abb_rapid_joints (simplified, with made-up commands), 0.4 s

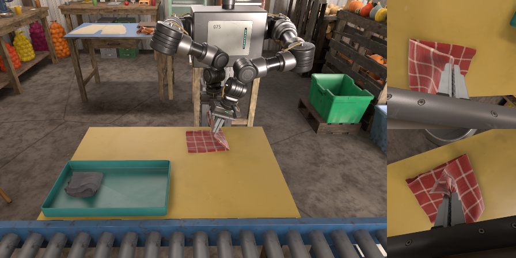R joints 99 11 -114 128 -67 -6 -149, 369 -105 934, 0 0 -100, 12 99 0, 3. L joints 86 -1 -98 87 -62 -2 0, 480 -104 934, -1 -34 -94, 5 -94 34, 2. Torso joints 782. Base. Camera 1445 -283 1572, -83 7 -55, 8 100 1
T_ROB_R: MoveAbsJ [99.3,10.6,-114.4,128.1,-66.7,-6.4,-148.9], v10, fine, tool0;
T_ROB_R: g_MoveTo 2.5;
T_ROB_L: MoveAbsJ [86.1,-1.1,-98.1,86.7,-61.8,-2.2,-0.4], v10, fine, tool0;
T_ROB_L: g_MoveTo 2.4;
Set_torso [781.9];
Set_base [0.0,0.0,0.0];

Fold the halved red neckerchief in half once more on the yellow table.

T_ROB_R: MoveAbsJ [90.5,20.8,-119.0,126.7,-65.9,-16.3,-156.7], v300, fine, tool0;
T_ROB_R: g_MoveTo 2.2;
T_ROB_L: MoveAbsJ [78.2,-8.1,-101.2,72.9,-52.8,-4.0,-8.2], v300, fine, tool0;
T_ROB_L: g_MoveTo 1.4;
